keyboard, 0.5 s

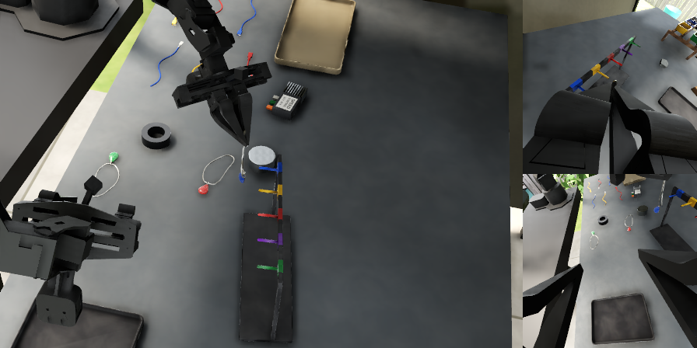R -159 797 692, 13 58 81, 99 1 -17, 66. L 29 834 876, 39 54 -74, -89 0 -47, 0. Camera 1034, 5 72 69, 100 -7 0

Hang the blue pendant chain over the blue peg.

R> x1 L> d9 r2 s2
